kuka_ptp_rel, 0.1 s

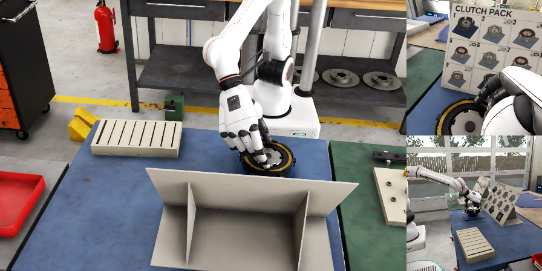R joints 28 2 107 32 61 -52, 609 -78 97, 5 50 -87, 99 -11 -1, 61, tips 20 11 177, 20 123 178, 9 62 106, -14 57 94, -30 56 84. Torso joints 348. Base. Camera 1537 -222 850, -79 -3 -61, -4 100 1

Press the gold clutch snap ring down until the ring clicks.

GRIP(58.7)
